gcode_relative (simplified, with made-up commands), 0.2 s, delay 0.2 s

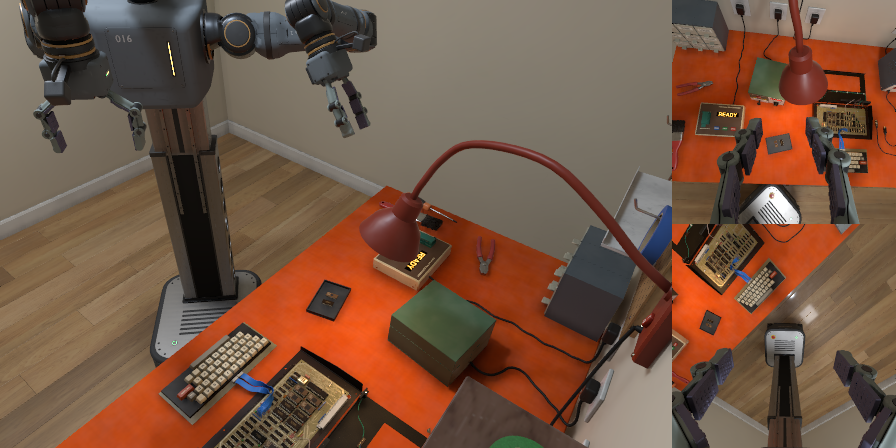R 607 22 1326, 0 0 -100, 0 -100 0, 106. L 459 452 1283, 44 38 -82, 75 -65 10, 50. Camera 1295 289 1704, -77 12 -62, 13 99 4

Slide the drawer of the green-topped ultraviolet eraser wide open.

T1 G91 G1 X-0.2 Y-0.3 Z0.3 A0.0 B0.0 C0.0 S106.0
T2 G91 G1 X-0.6 Y2.2 Z-50.0 A3.2 B1.4 C-1.5 S40.4
